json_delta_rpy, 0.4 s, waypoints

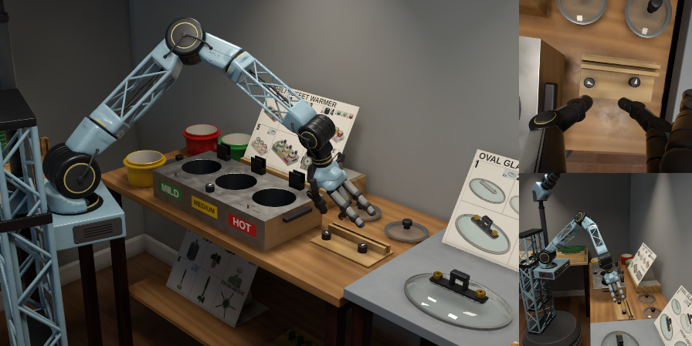R 765 -288 130, 27 5 -96, 37 -93 5, 44, tips 0 -35 176, 30 125 157, 0 32 178, -30 125 157. Base. Camera -287 -1910 1066, 41 82 -39, 90 -44 0

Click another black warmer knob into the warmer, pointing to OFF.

{"arm": {"position": {"x": 57.2, "y": -71.8, "z": -50.1}, "rotation": {"roll": -1.4, "pitch": 1.7, "yaw": -14.2}, "thumb": {"thumb_x": 0.0, "thumb_y": -0.3, "thumb_z": -0.1}, "index": {"index_x": 0.0, "index_y": 0.6, "index_z": 0.5}, "middle": {"middle_x": 0.0, "middle_y": -0.1, "middle_z": 0.1}, "ring": {"ring_x": 0.0, "ring_y": 0.5, "ring_z": -0.5}}, "base": {"forward": 0.2, "left": 0.0, "turn_left": 0.0}}
